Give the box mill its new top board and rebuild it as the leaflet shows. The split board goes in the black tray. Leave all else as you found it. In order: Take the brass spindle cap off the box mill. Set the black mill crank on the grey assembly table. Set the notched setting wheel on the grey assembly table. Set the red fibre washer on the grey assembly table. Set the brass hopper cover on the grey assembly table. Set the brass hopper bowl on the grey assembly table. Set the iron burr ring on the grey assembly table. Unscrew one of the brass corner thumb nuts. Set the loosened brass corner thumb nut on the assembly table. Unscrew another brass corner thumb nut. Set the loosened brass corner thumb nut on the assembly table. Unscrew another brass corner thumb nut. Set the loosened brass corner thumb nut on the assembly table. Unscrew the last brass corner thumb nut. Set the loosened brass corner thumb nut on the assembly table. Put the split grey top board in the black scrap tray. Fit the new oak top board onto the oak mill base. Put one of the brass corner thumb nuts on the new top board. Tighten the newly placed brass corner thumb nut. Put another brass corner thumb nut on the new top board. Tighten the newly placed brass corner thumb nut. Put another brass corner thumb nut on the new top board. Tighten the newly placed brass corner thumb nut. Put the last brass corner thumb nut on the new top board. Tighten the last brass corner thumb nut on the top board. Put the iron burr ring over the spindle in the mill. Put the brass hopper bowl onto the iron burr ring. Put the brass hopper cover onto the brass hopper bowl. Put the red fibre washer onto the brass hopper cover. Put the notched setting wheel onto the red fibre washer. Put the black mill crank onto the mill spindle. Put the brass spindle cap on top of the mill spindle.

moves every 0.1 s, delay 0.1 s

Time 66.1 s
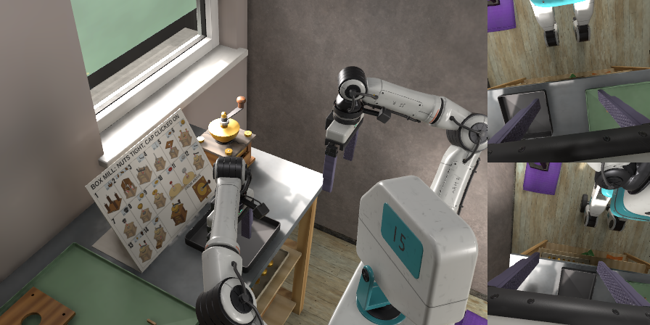C540 R566728505500600500449500414128e636686494 L498754459500600500450500414128e498699385

hold
R500498500 L500498500
R500494500e500494500 L500494500e500494500
R500488500e500487500 L500488500e500487500
R500482500e500481500 L500482500e500481500
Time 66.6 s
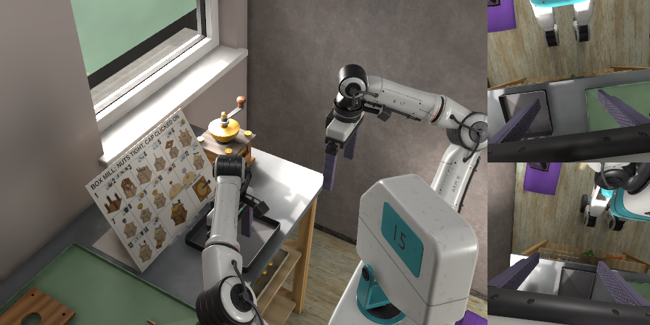C540 R566726505500600500449500414128e636685494 L498752459500600500449500414128e498698385

R500477500e499479500 L500477500e501479500
R500474500e498478499 L500474500e502478501
R500477500e499479499 L500476500e501479501
R500480500e500480500 L500479500e500480500
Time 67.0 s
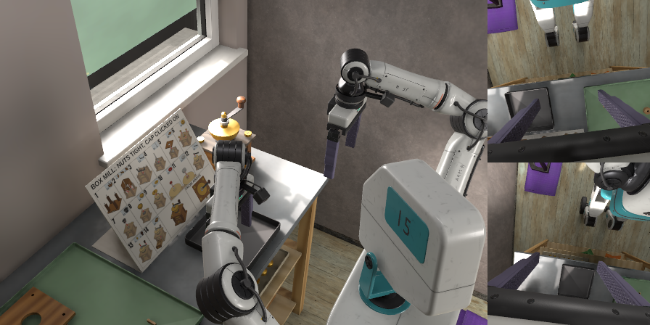C540 R566716505500600500449500414128e635677494 L498741459500600500450500414128e498689385

R500480500e500480500 L500481500e499480500
R500479500e500479500 L500480500e500480500
R500481500e501480500 L500481500e499480500
R500481500e501480500 L500481500e500480500
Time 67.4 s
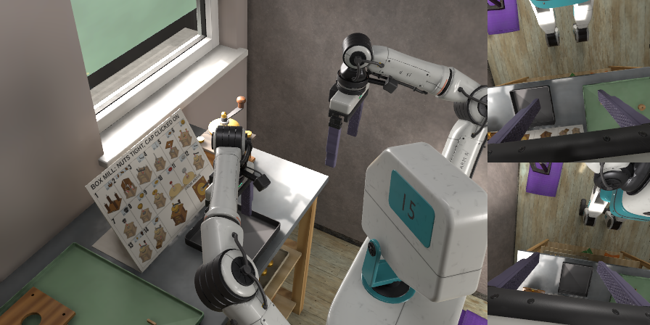C540 R566708505500600500449500414128e635668494 L498733459500600500450500414128e498680385

R500480500e500480500 L500480500e500480500
R500480500e500480500 L500480500e500480500
R500481500e500480500 L500481500e500480500
R500481500e500480500 L500481500e500480500
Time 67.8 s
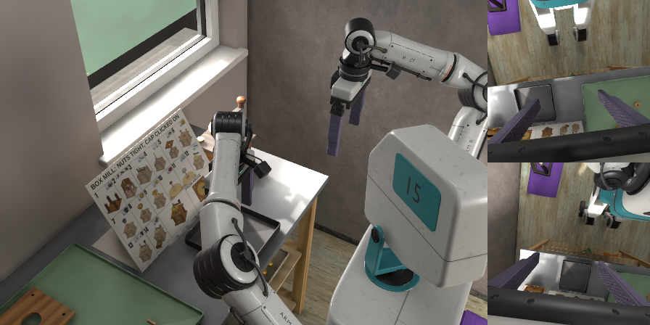C540 R566698505500600500449500414128e635659494 L498724459500600500449500414128e498672385

R500480500e500480500 L500480500e500480500
R500480500e500480501 L500480500e500480500
R500482500e501480501 L500481500e499480500
R500486500e502481501 L500485500e498481499
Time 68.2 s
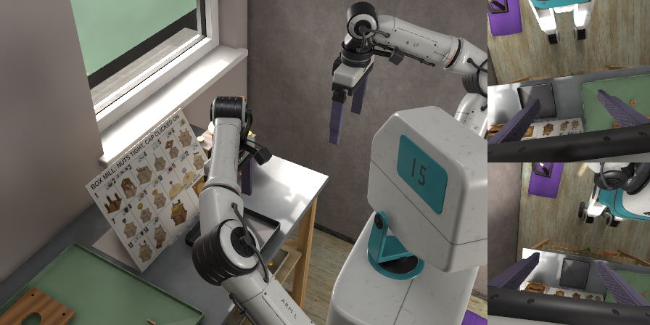C540 R566690505500600500449500414128e635650494 L498715459500600500449500414128e498663385

R500491500e502487501 L500491500e498487499
R500496500
hold
hold
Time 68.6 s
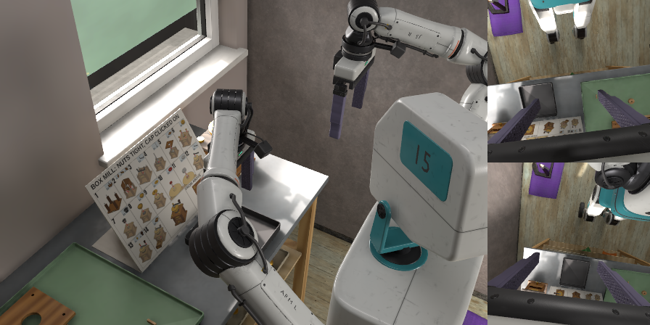C540 R566687505500600500449500414128e636644494 L498712459500600500450500414128e498657385

hold
hold
B500500499
B500500495
B500500487
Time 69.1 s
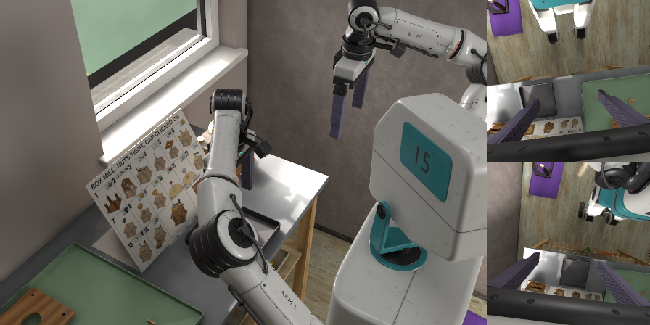C540 R566687505500600500449500414128e636645494 L498712459500600500449500414128e498657385

B500500479
L501500501 B500500471
R501500500 B500500463
B500500455
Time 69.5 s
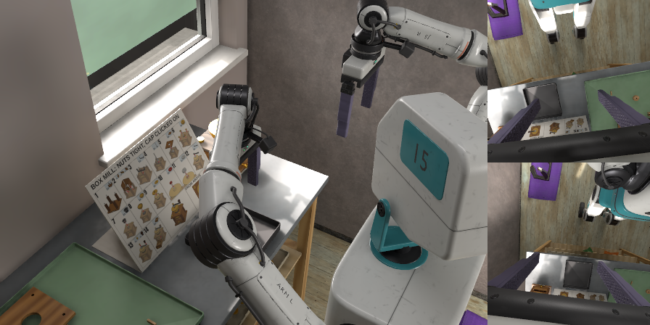C540 R572687506500600500444500417128e641645491 L502712465500600500444500417128e497657391

B500500449
B500500443
B500500437
R501500500 B500500432
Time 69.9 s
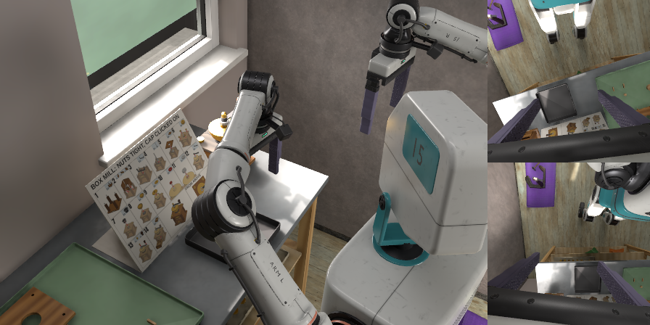C540 R589687507500600500432500426128e655645482 L514712477500600500433500426128e497657405

L501500501 B500500428
B500500424
B500500421
B500500419
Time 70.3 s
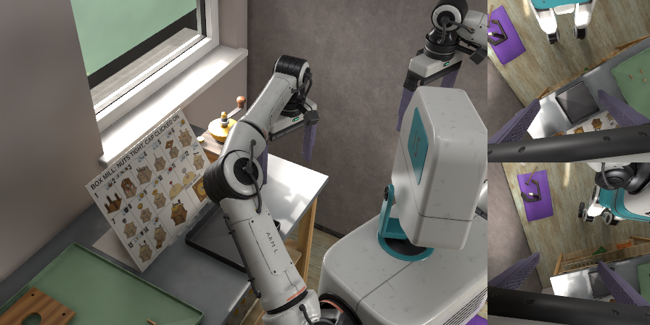C540 R613687505500600500418500443128e673645466 L533712492500600500418500443128e502658425

B500500418
B500500417
B500500418
B500500419
